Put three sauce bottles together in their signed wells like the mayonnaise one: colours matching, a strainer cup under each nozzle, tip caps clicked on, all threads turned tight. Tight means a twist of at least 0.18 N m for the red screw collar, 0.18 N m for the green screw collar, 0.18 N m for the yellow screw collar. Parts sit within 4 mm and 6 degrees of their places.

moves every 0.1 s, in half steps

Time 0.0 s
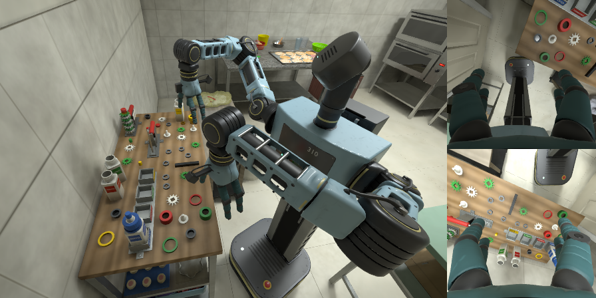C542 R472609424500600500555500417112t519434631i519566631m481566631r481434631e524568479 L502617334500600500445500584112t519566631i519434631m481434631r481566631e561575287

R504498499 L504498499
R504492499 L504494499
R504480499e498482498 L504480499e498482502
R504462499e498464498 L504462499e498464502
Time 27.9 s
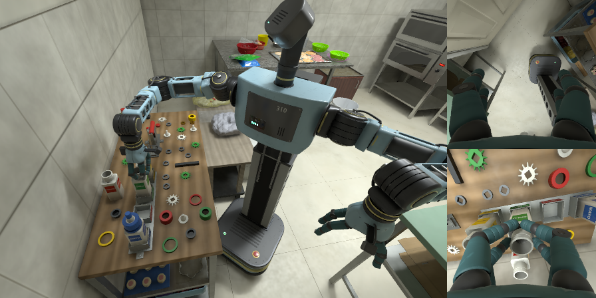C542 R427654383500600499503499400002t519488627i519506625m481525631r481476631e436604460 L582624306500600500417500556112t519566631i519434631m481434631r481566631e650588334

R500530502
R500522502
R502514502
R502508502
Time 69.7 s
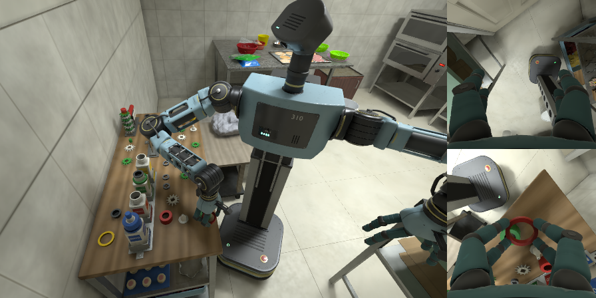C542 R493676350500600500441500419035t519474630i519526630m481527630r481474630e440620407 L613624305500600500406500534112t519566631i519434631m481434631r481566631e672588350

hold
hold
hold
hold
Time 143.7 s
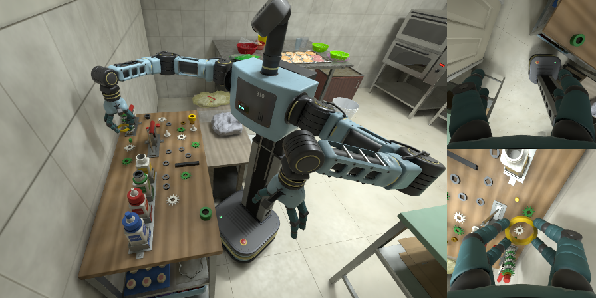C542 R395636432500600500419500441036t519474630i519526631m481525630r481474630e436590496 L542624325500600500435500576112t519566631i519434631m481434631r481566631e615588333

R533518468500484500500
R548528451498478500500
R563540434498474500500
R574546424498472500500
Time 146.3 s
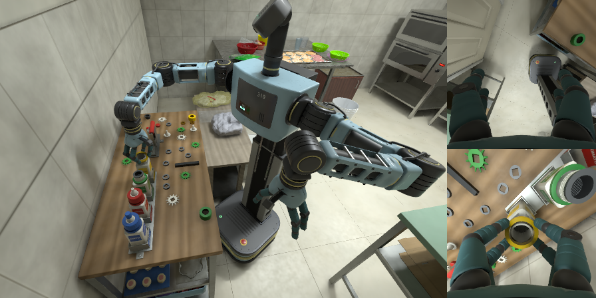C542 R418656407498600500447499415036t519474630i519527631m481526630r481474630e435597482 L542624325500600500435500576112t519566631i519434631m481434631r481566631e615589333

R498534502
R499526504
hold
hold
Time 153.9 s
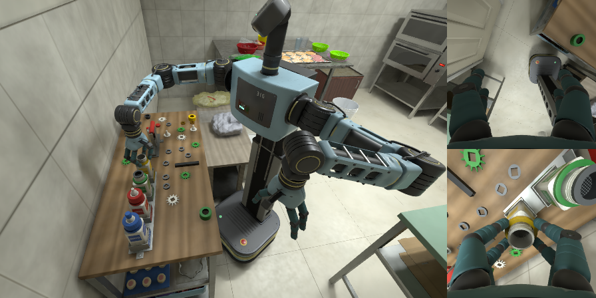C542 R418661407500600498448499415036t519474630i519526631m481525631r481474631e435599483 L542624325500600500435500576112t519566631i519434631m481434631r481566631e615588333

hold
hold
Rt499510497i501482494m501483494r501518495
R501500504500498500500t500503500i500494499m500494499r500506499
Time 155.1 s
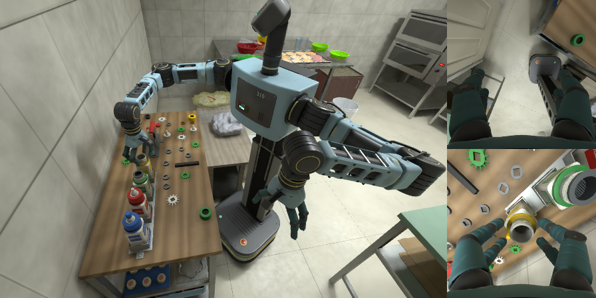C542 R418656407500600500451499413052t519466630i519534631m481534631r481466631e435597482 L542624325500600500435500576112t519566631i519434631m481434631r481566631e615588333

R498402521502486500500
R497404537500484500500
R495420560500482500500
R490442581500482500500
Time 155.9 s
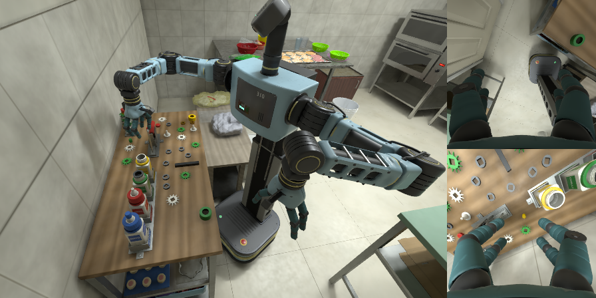C542 R414639432499600499468499405052t519466631i519534631m481534631r481466631e438591503 L542624325500600500435500576112t519566631i519434631m481434631r481566631e615588333

R482516646502482500500
R482518646502482500500
R482518648502484500500
R484516645502484500500
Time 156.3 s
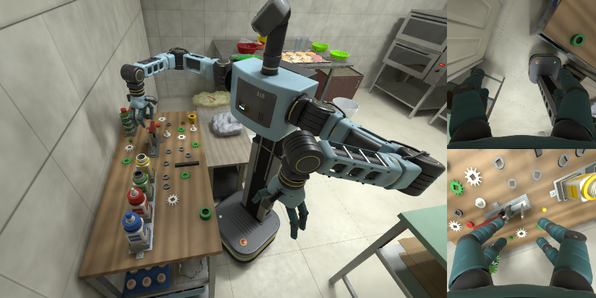C542 R411641455499600500478499403052t519466631i519534631m481534631r481466631e447592521 L542624325500600500435500576112t519566631i519434631m481434631r481566631e615588333

R484516645502484500500
R484516645502482500500
R484516645500482500500
R481518644500482500500e568498559
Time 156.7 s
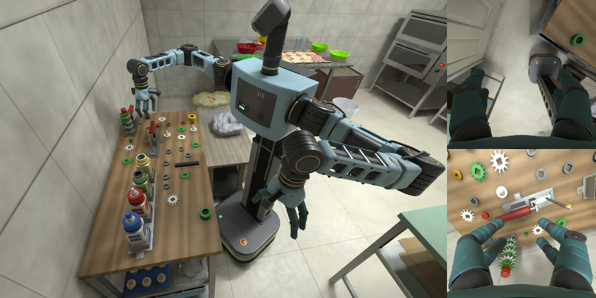C542 R408644478500600499487499401052t519466631i519534631m481534631r481466631e459591534 L542624325500600500435500576112t519566631i519434631m481434631r481566631e615588333

R477524640502482500500e559500546
R472534637502482500500e547504534
R465546630502482500500
R459558623502482502500
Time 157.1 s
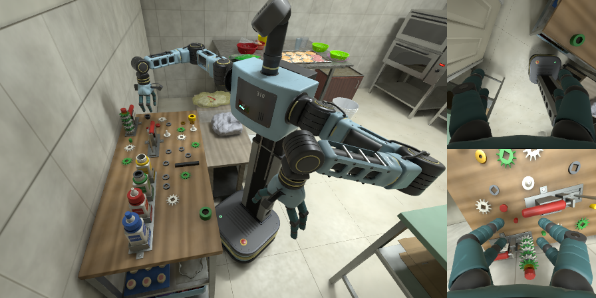C542 R404649497500600499496499400052t519466631i519534631m481534631r481466631e468591540 L542624325500600500435500576112t519566631i519434631m481434631r481566631e615588333

R452570616502484502500
R447578609502484502500
R444584604502484502500
R443586598500482502500
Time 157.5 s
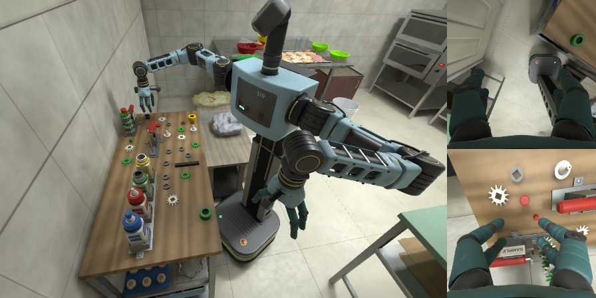C542 R395663517501600499507499400052t519466631i519534631m481534631r481466631e467591540 L541624325500600500435500576112t519566631i519434631m481434631r481566631e615588333

R444584594500482502500
R445580587503482504500
R453570576503482504500
R460558562503482504500
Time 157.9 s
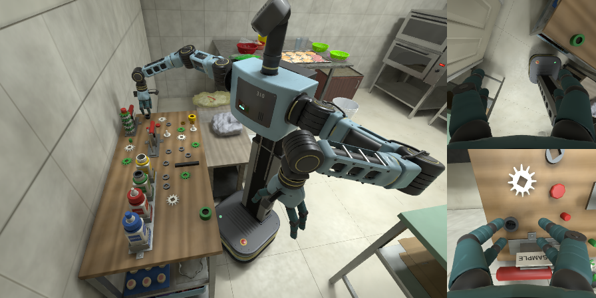C542 R386675531501600499517499401052t519466631i519534631m481534631r481466631e459593534 L541624325500600500435500576112t519566631i519434631m481434631r481566631e615588333

R471540544503486504500
R481524528503488504500
R488514514
hold
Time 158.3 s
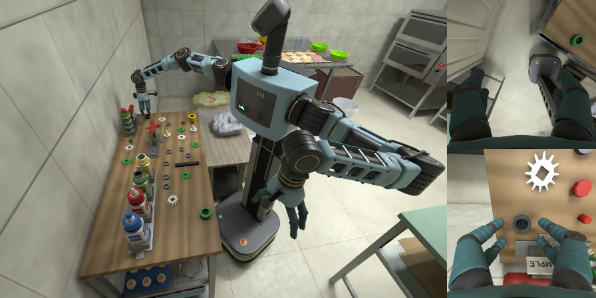C542 R383680536500600500523500403052t519466631i519534631m481534631r481466631e454595529 L541624325500600500435500576112t519566631i519434631m481434631r481566631e615588333

hold
R502500500500500500500
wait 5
R504496497
hold
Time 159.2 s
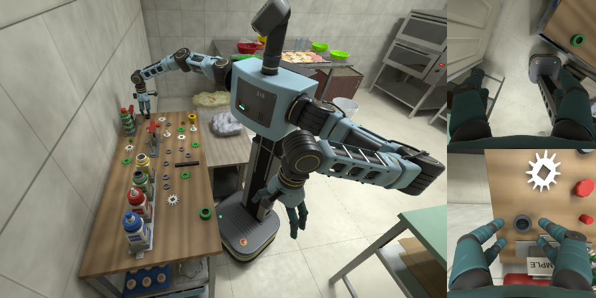C542 R383680536500600500523500403052t519466631i519534631m481534631r481466631e453596529 L541624325500600500435500576112t519566631i519434631m481434631r481566631e615588333

hold
hold
hold
R504506499t500510500i500490500m500490500r500510500
R504516499t500504500i500493499m500493499r500507499
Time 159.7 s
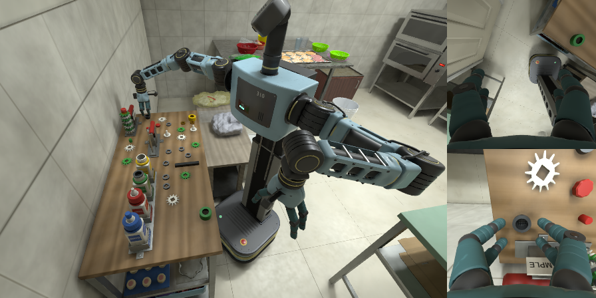C542 R383680536500600500523500403049t519468631i519533631m481533631r481467631e454596529 L541624325500600500435500576112t519566631i519434631m481434631r481566631e615588333

R504528497t500503500i500496500m500496500r500504500
R504538497t500504500i500495500m500495500r500504500
R504536499r500504500
R502530502r500504500
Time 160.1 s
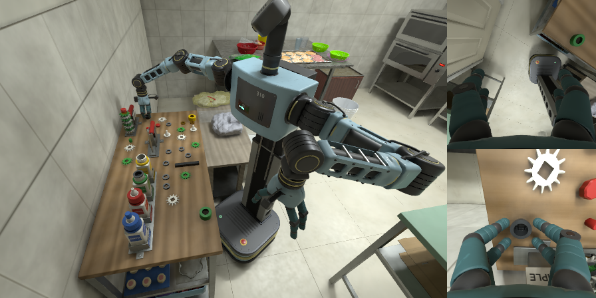C542 R383685535500600500523500403035t519474631i519526631m481526631r481474631e452597527 L541624325500600500435500576112t519566631i519434631m481434631r481566631e615588333

R502518502t500503500i500493499m500494499r500506499
R502510500t500509497i500484495m500485495r500515496
Rt500503500i500494499m500495499r500504500
Rt500498501i500504501m500504501r500497501
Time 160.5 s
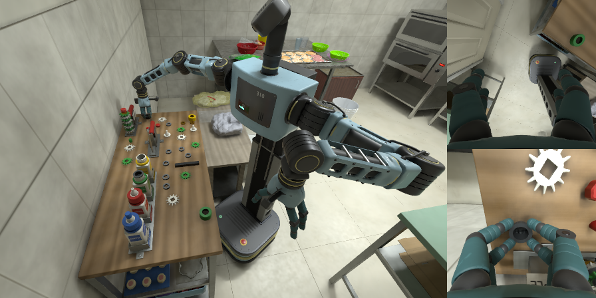C542 R383688535500600500523500403019t519481629i519516629m481516629r481482629e451598526 L541624325500600500435500576112t519566631i519434631m481434631r481566631e615588333

Ri500509502m500508502r500493502
Ri500508502m500507502
Ri500504501m500503501r500498501
Ri500501500
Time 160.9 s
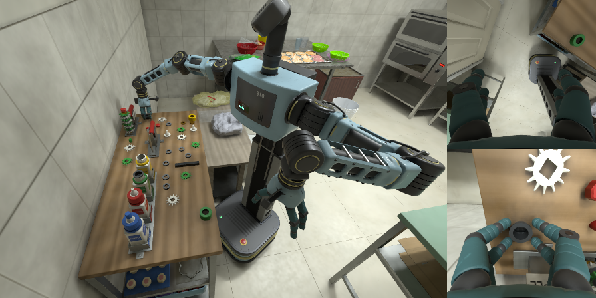C542 R383688535500600500523500403032t519476631i519524631m481524631r481476631e451598525 L541624325500600500435500576112t519566631i519434631m481434631r481566631e615588333

Rt500511500i500488500m500489500r500511500
R502498500500502500500t500503500i500494499m500495499r500505499
Rt500504500i500496500m500496500r500505500
Rt500505500i500499500m500495500
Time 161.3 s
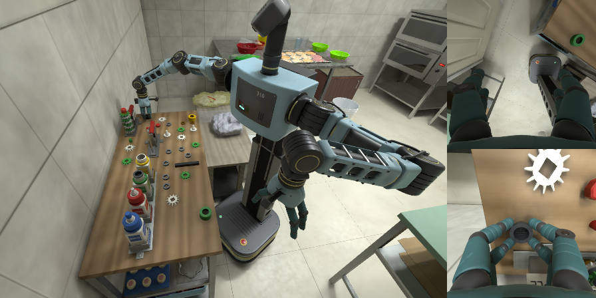C542 R383688535500600500522500403021t519481631i519518631m481519631r481481631e451598525 L541624325500600500435500576112t519566631i519434631m481434631r481566631e615588333

Rt500505500r500501500
Rt500503500m500499500
R504490501t499502499i500493498m500495498r500507498
R504478499t499506497i500488496m500490496r500512496
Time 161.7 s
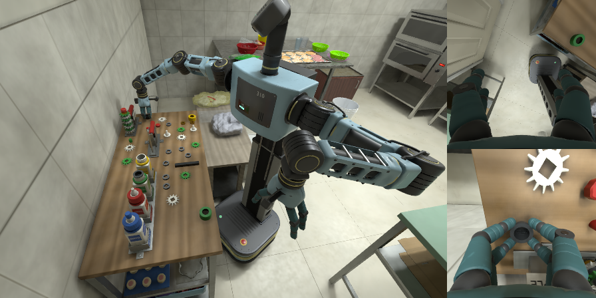C542 R383688535500600500522500402018t519484632i519518632m481518632r481482631e451598525 L541624325500600500435500576112t519566631i519434631m481434631r481566631e615588333

R505456493t500508496i500485494m500486494r500514494
R509430482i500487495r500513495
R513412461500502500500t500507497r500512496
R521404435
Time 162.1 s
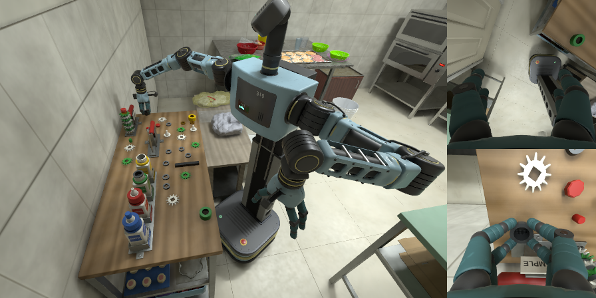C542 R384677531500600500522500402015t519485630i519516631m481516630r481484631e455595530 L541624325500600500435500576112t519566631i519434631m481434631r481566631e615588333

R526408410500504500500
R533416390
R537428377e519496517
R539436369500504500500e509500506
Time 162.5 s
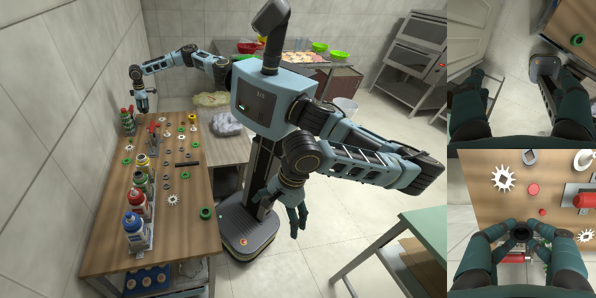C542 R389665514499600501520501402015t519485630i519516631m481516630r481484631e460592535 L541624325500600500435500576112t519566631i519434631m481434631r481566631e615588333

R538440365
R540442365498504498500
R540442365
R540444365498504498500
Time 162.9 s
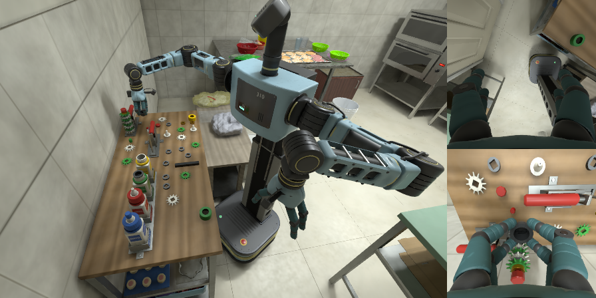C542 R394655493499600500518501402015t519485630i519516631m481516630r481484631e460592535 L541624325500600500435500576112t519566631i519434631m481434631r481566631e615589333

R540444363
R540444363
R540444365500502498500e452494450
R540444365500504498500e449488442 Le502494500
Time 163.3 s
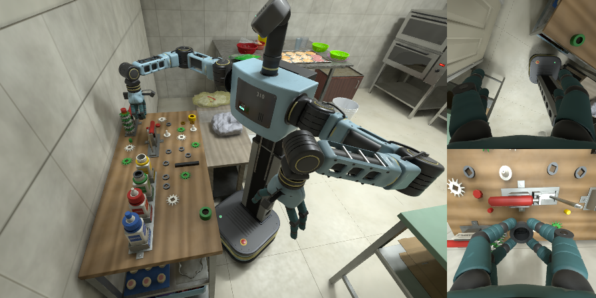C542 R400646471500600501517501401015t519485630i519516631m481516630r481484631e453592529 L541624325500600500435500576112t519566631i519434631m481434631r481566631e615589333

R540448365
R542456362498504500500
R542468360
R543482358498504500500e449490408 Le498502500
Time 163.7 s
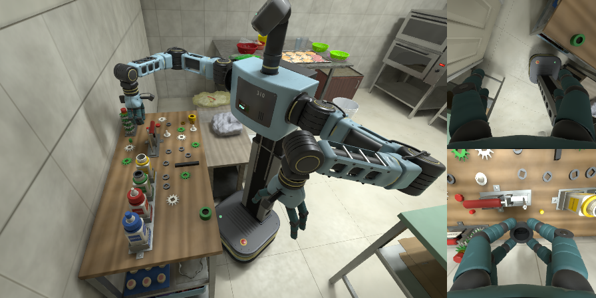C542 R406640449499600500514500401015t519485630i519516631m481516630r481484631e445591517 L542624325500600500435500576112t519566631i519434631m481434631r481566631e615588333

R541500358e454490403
R542516360
R540528365498502500500
R539536369498504500500
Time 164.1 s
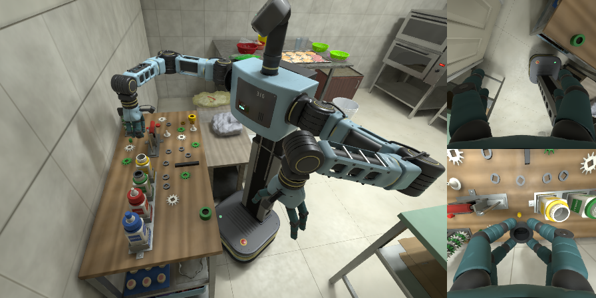C542 R413642426500600501513501401015t519485630i519516631m481516630r481484631e438590501 L541624325500600500435500576112t519566631i519434631m481434631r481566631e615588333

R535536382
R530534399498504500500
R525526422
R517518448
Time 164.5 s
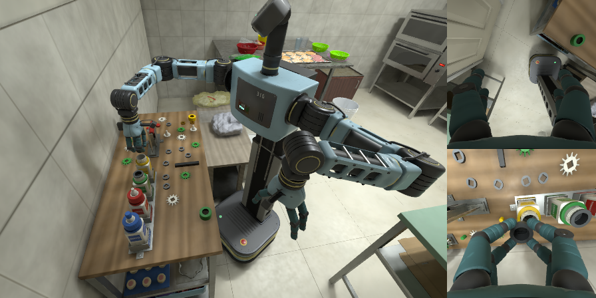C542 R417647410500600501511501401015t519485630i519516631m481516630r481484631e435591486 L542624324500600500435500576112t519566631i519434631m481434631r481566631e615588333

R511512470498502500500
R506506487
R503502495
hold
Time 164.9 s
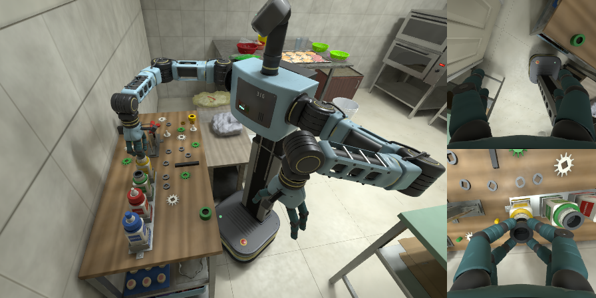C542 R418649407500600500510500400015t519485630i519516631m481516630r481484631e435592482 L542624325500600500435500576112t519566631i519434631m481434631r481566631e615588333

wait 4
R501500504
R499500504
hold
hold
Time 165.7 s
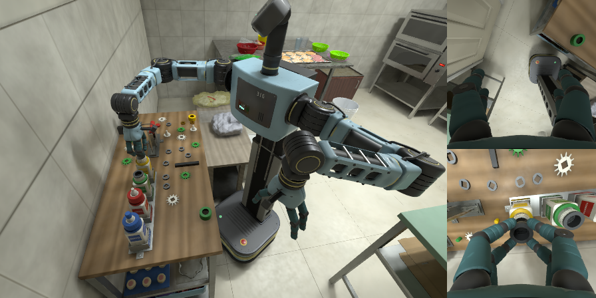C542 R418649407499600500510500400015t519485630i519516631m481516630r481484631e435592482 L542624325500600500435500576112t519566631i519434631m481434631r481566631e615588333

hold
R501504504t499506498r500512495
R501510504502500498500
R500516502
R500522502
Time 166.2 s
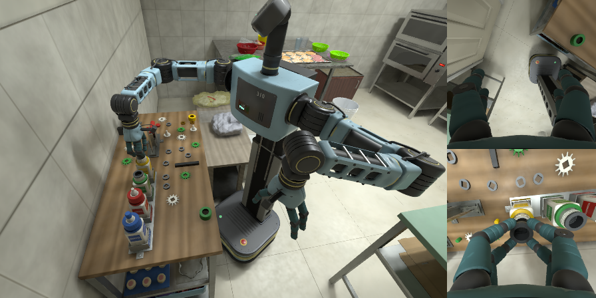C542 R418650408500600500510500401015t519485630i519516631m481516630r481484631e435593482 L542624325500600500435500576112t519566631i519434631m481434631r481566631e615588333

R500526502
R502528502
R502524502
R502518502e500498498
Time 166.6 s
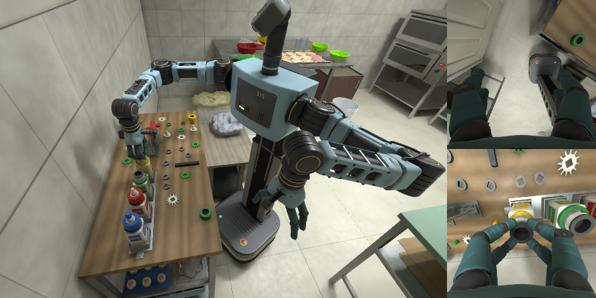C542 R418654407501600501510501401015t519485630i519516631m481516630r481484631e435594482 L542624325500600500435500576112t519566631i519434631m481434631r481566631e615588333

Re500498498 Le498500498
R500506502
hold
hold
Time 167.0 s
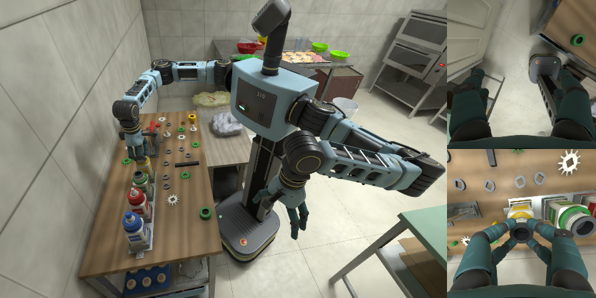C542 R418655407501600500510500401014t519485630i519516630m481516630r481484630e435594482 L542624325500600500435500576112t519566631i519434631m481434631r481566631e615588333

hold
R501502504500498500500t500505499i500491497m500492497r500509497
Rt500502499i500497499m500497499r500503499
Rt500499500i500501500m500501500r500499500
Rt500497500i500503500m500503500r500497500
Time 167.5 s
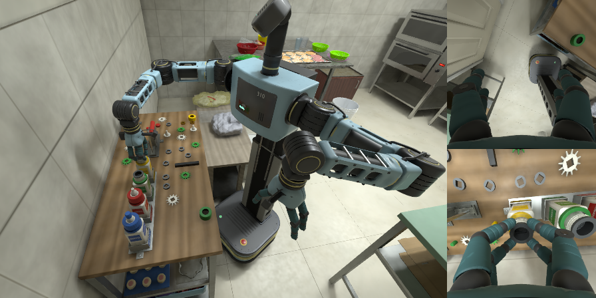C542 R418655407501600500511500401016t519484631i519516630m481516630r481483631e435594482 L542624325500600500435500576112t519566631i519434631m481434631r481566631e615588333

Rt500495500i500505500m500505500r500495500
R500502502t500489500i500511500m500511500r500489500
Rt499489500i500512500m500512500r500490500
R500498502t499494500i500508500m500508500r500494500
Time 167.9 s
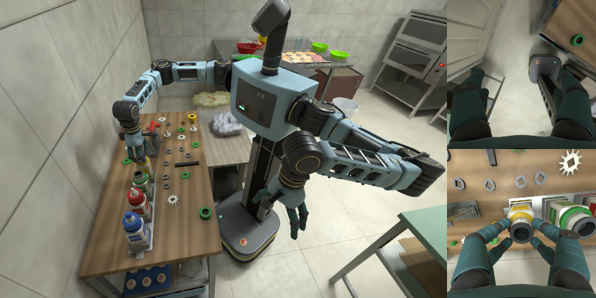C542 R418656407501600501511500401035t519474631i519525631m481525631r481474631e435594482 L542624325500600500435500576112t519566631i519434631m481434631r481566631e615588333

R501486504i500502500m500502500
R503470504498502502500
R504446509
R507430517
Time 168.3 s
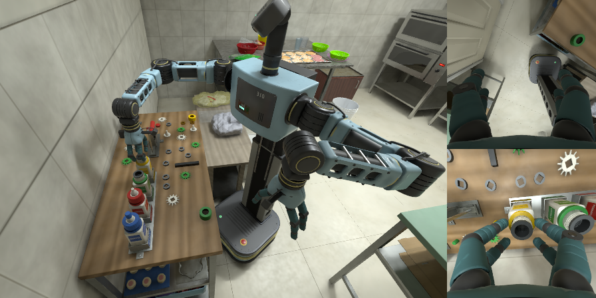C542 R418653408500600500510500401039t518472631i519528631m481528631r481472631e435593483 L542624325500600500435500576112t519566631i519434631m481434631r481566631e615588333

R512428532500500500500
R519440547
R527470568
R532496588
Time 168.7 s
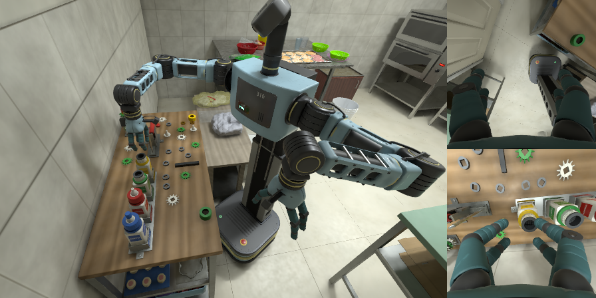C542 R420642414499600500510500401039t518472631i519528631m481528631r481472631e435590489 L542624325500600500435500576112t519566631i519434631m481434631r481566631e615588333

R539524605
R544544618
R545556626
R542562631
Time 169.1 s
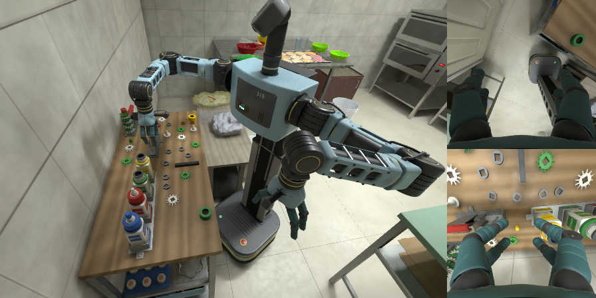C542 R426648431499600499510500401039t518472631i519528631m481528631r481472631e440592507 L542624325500600500435500576112t519566631i519434631m481434631r481566631e615588333

R534564632
R524564632
R510564634
R500564634
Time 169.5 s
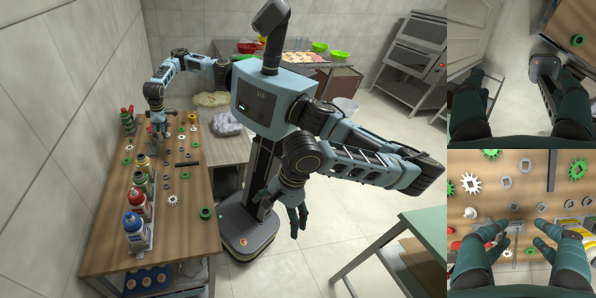C542 R430658452500600499510500401039t518472631i519528631m481528631r481472631e450593525 L542624325500600500435500576112t519566631i519434631m481434631r481566631e615588333

R488562634
R481562631e577492567 Le498498498
R477558628e571494554
R477556620
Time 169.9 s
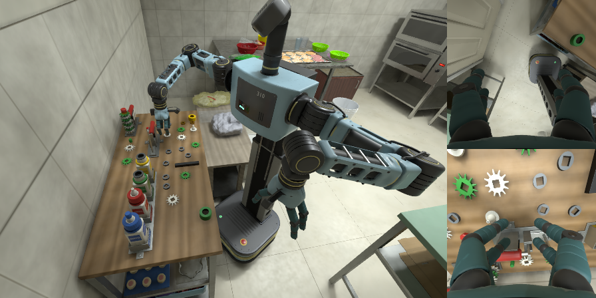C542 R428667470500600500510500401039t518472631i519528631m481528631r481472631e463592537 L542624325500600500435500576112t519566631i519434631m481434631r481566631e615588333

R480548605
R484540588
R487528565
R491518542
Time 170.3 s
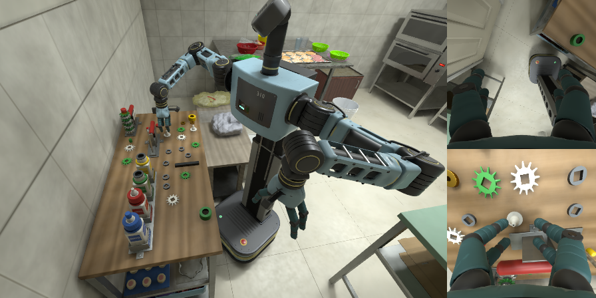C542 R424675488500600500510500401039t518472631i519528631m481528631r481472631e470591542 L542624325500600500435500576112t519566631i519434631m481434631r481566631e615588333

R496510523
R500504512
hold
hold
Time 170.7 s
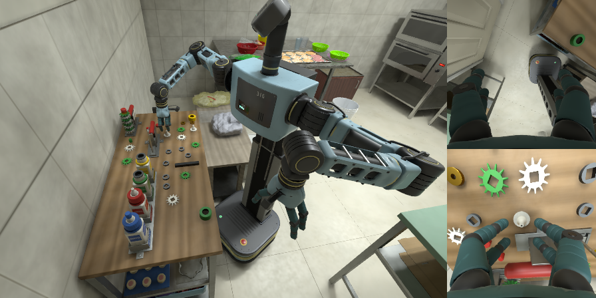C542 R424677491500600500510500401039t518472631i519528631m481528631r481472631e471590542 L541624325500600500435500576112t519566631i519434631m481434631r481566631e615588333

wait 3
R502500500
R502500498
hold
hold
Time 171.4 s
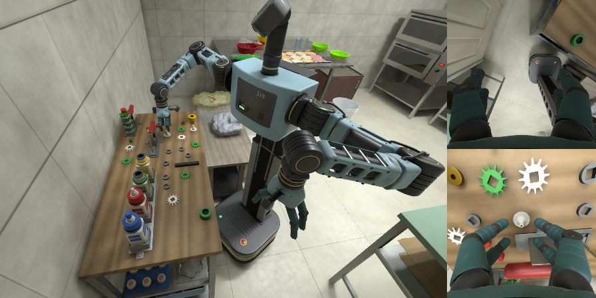C542 R424677491500600500510500401039t518472631i519528631m481528631r481472631e471590542 L541624325500600500435500576112t519566631i519434631m481434631r481566631e615588333

hold
R504508501t500504500i500497500m500497500r500503500
R504518501i500494499m500494499r500506499
R504534501i500497500m500497500r500503500
